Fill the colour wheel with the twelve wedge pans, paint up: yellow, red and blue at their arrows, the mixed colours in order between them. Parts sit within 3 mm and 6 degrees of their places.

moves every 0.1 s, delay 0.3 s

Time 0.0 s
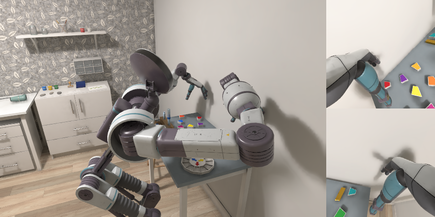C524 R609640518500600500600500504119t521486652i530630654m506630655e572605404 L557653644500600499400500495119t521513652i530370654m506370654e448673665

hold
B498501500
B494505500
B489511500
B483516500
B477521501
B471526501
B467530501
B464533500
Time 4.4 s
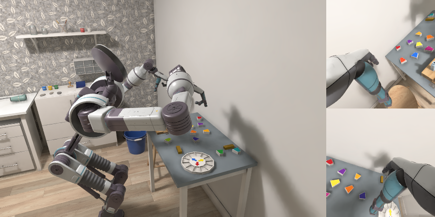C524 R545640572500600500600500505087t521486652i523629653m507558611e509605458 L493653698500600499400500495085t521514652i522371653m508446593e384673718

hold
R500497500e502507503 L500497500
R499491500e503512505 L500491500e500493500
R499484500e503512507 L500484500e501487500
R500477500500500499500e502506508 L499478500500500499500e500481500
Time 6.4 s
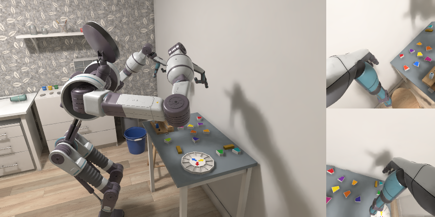C524 R545607572500600500600500505085t521486652i522629653m508555593e510600466 L493620698501600499400501495085t521514652i522371653m508446593e385643719

R500484500e495495507 L500483500e498481498
R501491500e495501507 L500489500e497486497
R501498500e497509508 L501497500500500501500e498493498
R501502501500500501500e499510506 L501502500
hold
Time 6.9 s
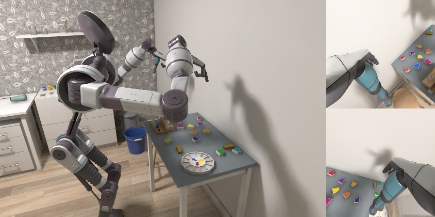C524 R545597572500600500600500505085t521486652i522629653m508555593e508596470 L493610698501600499400501495085t521514652i522371653m508446593e385632718

L500498500
hold
R499499499
hold
hold
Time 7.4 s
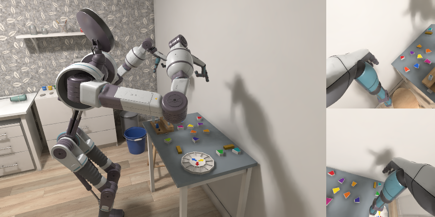C524 R546598573499600500600501505085t521486652i522629653m508555593e507599472 L493610698500600499400500495085t521514652i522371653m508446593e384631718

hold
hold
hold
hold
hold
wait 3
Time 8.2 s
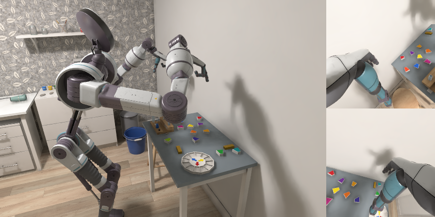C524 R545598572500600500600500505085t521486652i522629653m508555593e507599472 L493610698500600499400500495085t521514652i522371653m508446593e384631718

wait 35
R500518506500503500500t500501500i499493502e500492495
R501541514500508499500t500504501i499489502e500488494
R502574527500515499500t500507502i500486502e501509512
R503598539500520500500t500510501i500487500e501538535
R503623546500523501500t500511501i500489500e497562550
R504632545500523500500t500511500i500489500e490569552
R502632534500518499500t500510499i500495500e483567541
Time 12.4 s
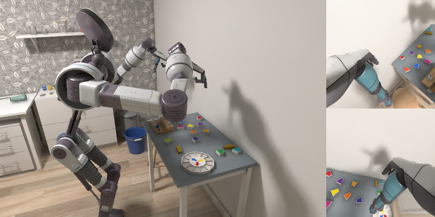C524 R546613577500600500600499494077t521489653i521619655m508555593e507598472 L493609697501600500400501495085t521514652i522371653m508446593e384630718

R500622522500512498500t500510500i500495500e480560527
R499595509t500505500i500500499e482545513
R499566503501502499500t500506501i501490500m500500499e486531504
R501531500t499500500i500499500m500500501e493514499
R500512500t500503499
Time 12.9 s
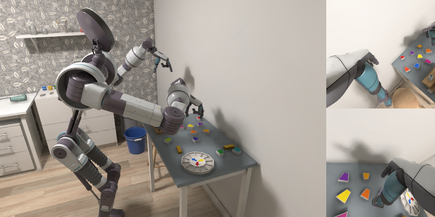C524 R548677596499600499592500461053t522506653i521605655m508555593e503629494 L493610698500600499400500495085t521514652i522371653m508446593e384630718

Rt500502499m500500501
Rt500502500i500498500
Rt500501500i500501500
hold
hold
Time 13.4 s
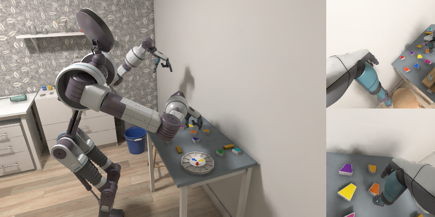C524 R547694597500600499592500460046t522512653i522603655m508555593e499637495 L493610698500600499400500495085t521514652i522371653m508446593e384630718

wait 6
R500511501500499500500t500502500i500498500 Lt500498500i499509502
R500521502t500506500i500495500 L500500500501500500500t500495501i499512502
R499524502t500509500i500491500 Lt500492501i500514501
R500517501t499511500i500489500 Lt500491501i500512500
R500510500t500511500i501489500 Lt500489500i500511500
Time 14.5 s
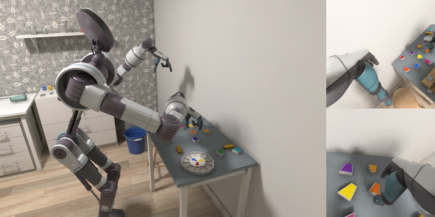C524 R548697597500600499592500460045t522513653i522603655m508555593e499638495 L493610698500600499400500495082t522512652i522375654m508446593e384630718

Rt500510500i501489500 Lt500489500i500511500
Rt500509500i500495500 Lt500489500i500507500
Rt500502500i500496500 Lt500489500i500506500
Rm500500499 Lt500489500i500505500
R500499500t501507498i501489498m500500496 Lt500498500i500504500
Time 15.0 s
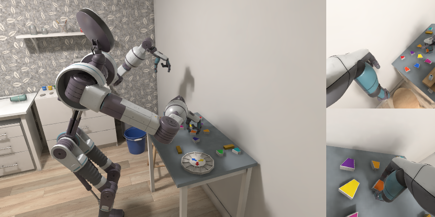C524 R547703597500600499592500460023t521527653i522588655m508554593e497641496 L493610698500600500400500495057t522497653i521395654m508446593e384630718

R500495500t501514497i502484496e502495498 Lt500494500i501510500m500500498
R500488499500499500500t501516496i502484496m500500496e504492497 L500501499t500499500i500501500m500499500
R500480496500496500500t502518496i503482496m500500496e505489490 L502505494500503500500t500499500m500500501
R501477490500492500500m500500496e506487480 L506512486500507500500t499497500m500500501
R503478481500484500500m500500496e506483463 L512521471500514500500t500497500
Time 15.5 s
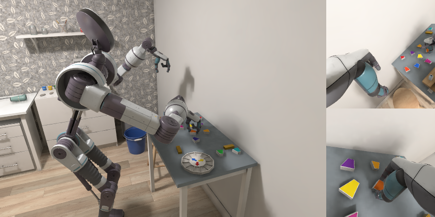C524 R547702597500600499592500461021t521528653i523585654m508555590e497641496 L493610698500600500400500495042t522487653i522404654m508446592e384630718

R504484472500477500500m500500496e503481448 L518531458500521500500
R504492463500470500500e498480434 L523540446500527500500t500499500
R505497458500466501500m500500496e492479427 L526548440499530500500
R505500456500464501500e487479427 L527555437499531500500e519504499
R506499457501464501500m500500497e484476430 L528558437499531499500e527510495
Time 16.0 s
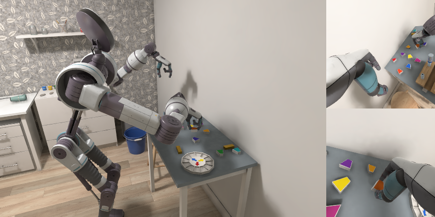C524 R548692589501600499599499486021t521528653i523585655m509555584e499633482 L498620684500600501402500518040t522484653i522401654m508446593e385632717

R505500457501463501500m500501498e482474436 L528562437498532499500e536522489
R505501457501463501500e482472443 L528563437498532499500e544535479
R505501457501464501500e483470452 L528562437499531499500e549544471
R505501458501465501500e488463462 L527558439499530499500e550544465
R505500462501469501500e492463472 L522550448499525500500
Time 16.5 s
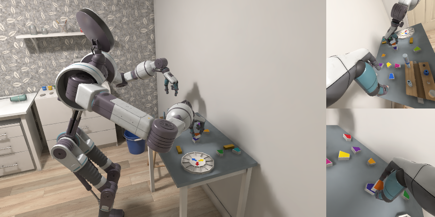C524 R550692567501600498588500548021t521528653i523585655m509555579e492621449 L511649652500600501426499567040t521484653i522401654m508446593e396635716

R506499467501472501500 L517543459499520500500
R504500470500474502500 L514538469500516499500
R504500471500475501500 L510535477500512499500
R504500470500475501500 L507532484500508499500
R504501469500474501500e488522492 L504529490500505500500
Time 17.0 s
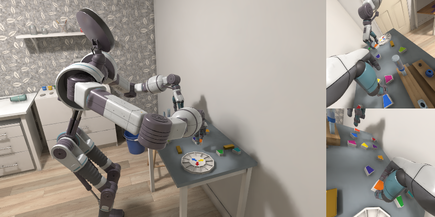C524 R551692548501600499549500587021t521528653i523585655m509556579e486605431 L522676625500600500462500593040t521484653i522401654m508446593e418654699

R504500466500471501500e489528495 L502524494
R504501461500468501500e494521499 L501519499
R505500458500465501500e501510505 L500511500
R505500458500464501500e507504510
R506500458499463501500e510501513
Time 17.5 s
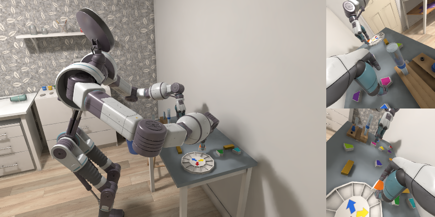C524 R553692531502600500504500600021t521529653i523585655m509556579e481610426 L524691619500600500473500596040t521484653i522401654m508446593e423660692

R505502458499464501500e512499515
R505501462499467501500e513497516
R504503467498471501500 L500500500
R503505477498479501500
R502505486498487501500
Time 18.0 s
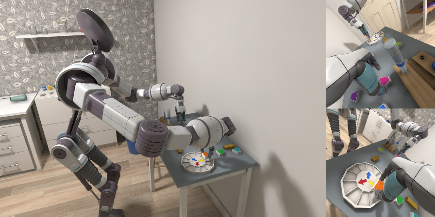C524 R554692510502600502444499583021t521529653i523585655m509556579e483613429 L525693619500600500473500596040t521484653i522401654m508446593e422662692

R501504492498494501500
R500504497
hold
hold
hold
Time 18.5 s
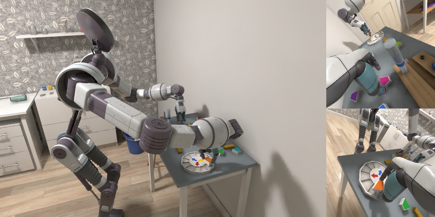C524 R555694501500600501424500565021t521529653i523585655m509556579e486612434 L525693619500600500473500596040t521484653i522401654m508446593e422661692

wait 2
R500501499t503518497m500500499
R500502497500502500500
R499504496500503500500
R499505498
R500505500
R500505500
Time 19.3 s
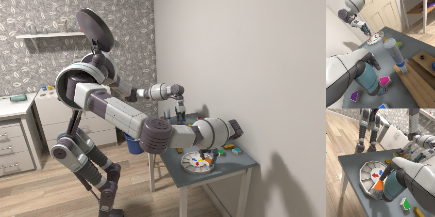C524 R555694501500600500424500565021t522529653i523585655m509556579e486613434 L525693619500600500473500596040t521484653i522401654m508446593e422661692

R500506500
R500507500
R500506500
R500506500
R500505500
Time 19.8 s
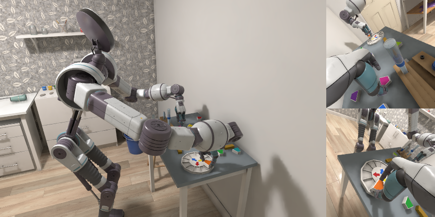C524 R555697500500600500426500567021t522529653i523585655m509556578e486614434 L525693619500600500473500596040t521484653i522401654m508446593e422661692

R500505500
hold
hold
hold
R500500500
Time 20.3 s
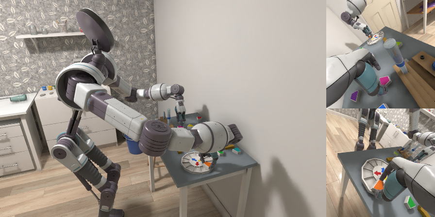C524 R555700500500600500426500567021t522529654i523585655m509556578e486616435 L525693619500600500473500596040t521484653i522401654m508446593e422661692

hold
Le500494505
Le502482515
L500499500e504472522
Le504469523
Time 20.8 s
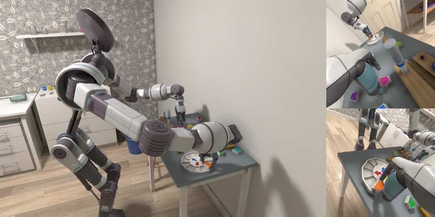C524 R555701500500600500426500567021t522529654i523585655m509556578e486616435 L525693619500600500473500596040t521484653i522401654m508446593e422661692

Le505469521
L500500500499500500500e505470519
Le505471517
L499500501e505471515
Le506472514
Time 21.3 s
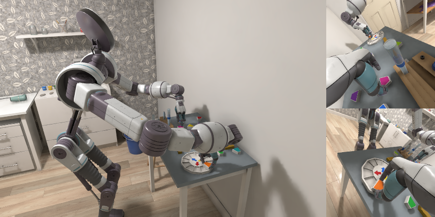C524 R555701500500600500426500567021t522529654i523585655m509556578e486616435 L525693618500600501473499596040t521484653i522401654m508446593e425649701

Re501497499 Le506476511
hold
hold
hold
hold
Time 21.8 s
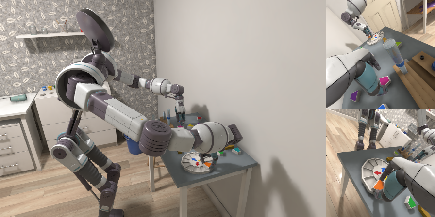C524 R555701500500600500426500567021t522528654i523585655m509556578e486616435 L524693619500600500473500596040t521484653i522401654m508446593e428635708

hold
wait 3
Rt501509498i501491498 L502511501t500497500i500503500
R500501500t499500500i500499500 L503521503t500493500i500507500
Rt500499500i500501500 L502525503t500490500i500510500
L501519502t500489500i501511500
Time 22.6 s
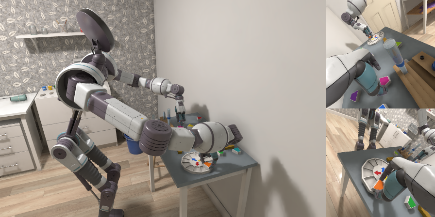C524 R555701500500600500426500567021t522528654i523585655m509556578e486615435 L525693619501600500473500596040t521484653i522401654m508446593e428634708

R500498500t501500500i500501500 L500511500t500490500i501511500
R499496500t500499500i500501500 Lt500491500i501511500
R500492500t500495500i499505500m500500501 Lt500492500i500504500
R500490501t500492499i499509499m500499507 Lt500501500
R504486506500503500500t500490500i499511500m500498509 Lt501497499i501504499m500500499
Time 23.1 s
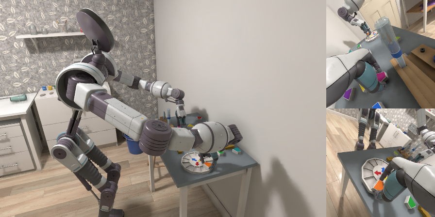C524 R555700500500600500426500567025t522526654i523587655m509556578e486615435 L525702620500600500473500596020t521470653i523415654m508446593e428638707

R509484512500508500500t499490500i499511500m500499510 L501499500t501492497i502511497m500500496
R519484524500516500500i499508500m500500507 L501494500t501485496i502515496
R527487536500523500500i500505500m500500505e511497516 L501488499m500500496
R535493547500529500500m500500503e514499523 L506481495501503500500t501485497i502514497m500500496
R539498551500532499500m500500502e514502525 L513478489500508500500i502515497m500500496
